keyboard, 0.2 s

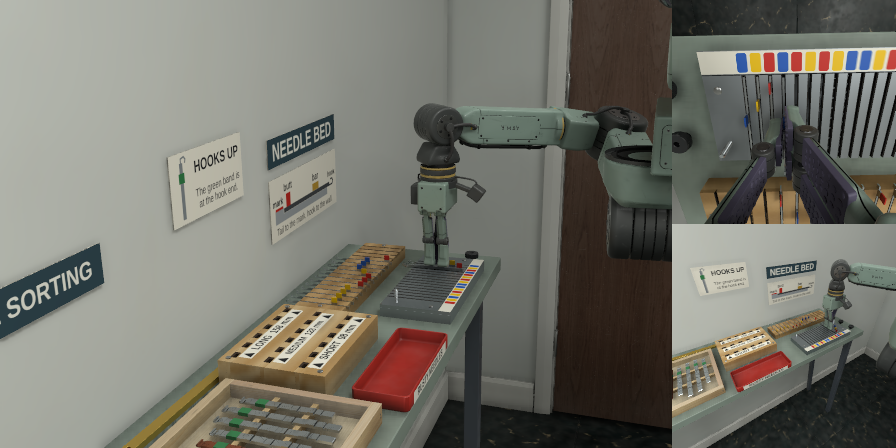R 172 475 1401, 0 100 0, -39 0 -92, 1. Base. Camera 523, -1 28 96, 100 3 0

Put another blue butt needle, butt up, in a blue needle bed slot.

> f4 x1
